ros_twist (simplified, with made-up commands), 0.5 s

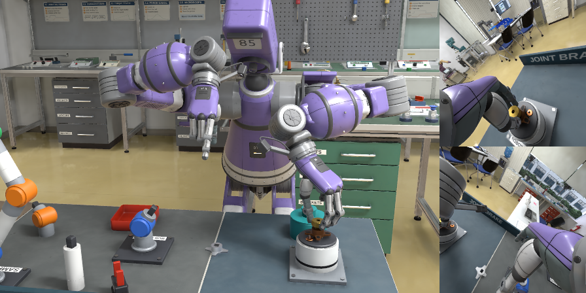R 530 -80 250, 0 0 -100, 100 0 0, 72, tips 15 -12 123, 15 105 124, 6 44 75, -10 40 66. L 593 165 112, 0 -1 -100, -61 -79 0, 21, tips 14 -28 124, 24 -63 125, 6 -64 125, -10 -41 58. Base. Camera 1545 90 558, -95 -14 -29, -14 99 -1

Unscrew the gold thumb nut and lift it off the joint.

right_twist: {linear: {x: 0.000, y: 0.000, z: 0.000}, angular: {x: 0.00, y: 0.00, z: 0.00}}
right_gripper: {position: 0.072}
right_thumb: {thumb_x: 0.000, thumb_y: 0.000, thumb_z: 0.000}
right_index: {index_x: 0.000, index_y: 0.000, index_z: 0.000}
right_middle: {middle_x: 0.000, middle_y: 0.000, middle_z: 0.000}
right_ring: {ring_x: 0.000, ring_y: 0.000, ring_z: 0.000}
left_twist: {linear: {x: 0.000, y: 0.001, z: 0.003}, angular: {x: 0.01, y: -0.01, z: 2.09}}
left_gripper: {position: 0.006}
left_thumb: {thumb_x: 0.001, thumb_y: -0.004, thumb_z: -0.002}
left_index: {index_x: 0.000, index_y: 0.000, index_z: 0.000}
left_middle: {middle_x: 0.000, middle_y: 0.000, middle_z: 0.000}
left_ring: {ring_x: 0.000, ring_y: 0.000, ring_z: 0.000}
cmd_vel: {linear: {x: 0.000, y: 0.000}, angular: {z: 0.000}}
